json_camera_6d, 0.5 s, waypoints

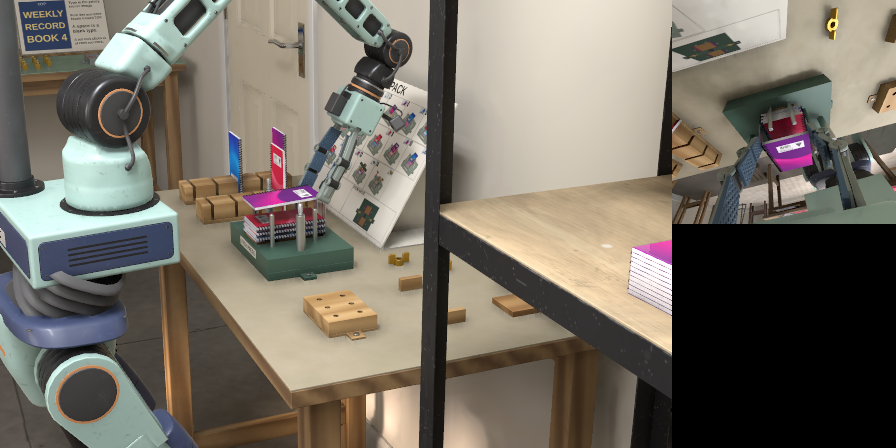R -34 -70 1899, -46 89 9, 38 28 -88, 78. Camera 662, 0 -95 -32
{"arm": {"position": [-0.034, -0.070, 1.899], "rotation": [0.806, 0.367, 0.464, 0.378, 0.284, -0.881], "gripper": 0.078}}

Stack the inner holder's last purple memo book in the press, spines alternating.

{"arm": {"position": [-0.032, -0.045, 1.911], "rotation": [0.817, 0.344, 0.463, 0.377, 0.287, -0.880], "gripper": 0.072}}
